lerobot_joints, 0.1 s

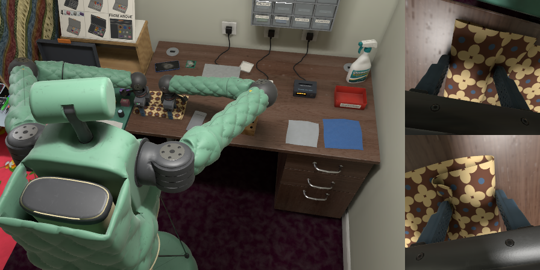R joints 76 31 -104 103 72 -73 -14, 691 -35 180, 0 0 -100, -100 -1 0, 64. L joints 77 38 -106 106 72 -71 -17, 691 115 177, 0 0 -100, 100 1 0, 64. Torso joints 697. Base. Camera -483 -491 1673, 57 15 -81, 19 -98 -5
{"right_j1.pos": 75.9, "right_j2.pos": 30.8, "right_j3.pos": -103.7, "right_j4.pos": 103.2, "right_j5.pos": 72.3, "right_j6.pos": -72.7, "right_j7.pos": -13.7, "right_grip.pos": 58, "left_j1.pos": 77.1, "left_j2.pos": 38.1, "left_j3.pos": -105.6, "left_j4.pos": 105.8, "left_j5.pos": 72.4, "left_j6.pos": -70.6, "left_j7.pos": -17.3, "left_grip.pos": 58, "t1.pos": 697.0, "forward.pos": 0.0, "left.pos": 0.0, "turn_left.pos": 0.0}

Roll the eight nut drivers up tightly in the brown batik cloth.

{"right_j1.pos": 75.8, "right_j2.pos": 30.8, "right_j3.pos": -103.7, "right_j4.pos": 103.1, "right_j5.pos": 72.3, "right_j6.pos": -72.7, "right_j7.pos": -13.8, "right_grip.pos": 58, "left_j1.pos": 77.1, "left_j2.pos": 38.1, "left_j3.pos": -105.6, "left_j4.pos": 105.8, "left_j5.pos": 72.4, "left_j6.pos": -70.6, "left_j7.pos": -17.3, "left_grip.pos": 58, "t1.pos": 697.0, "forward.pos": 0.0, "left.pos": 0.0, "turn_left.pos": 0.0}
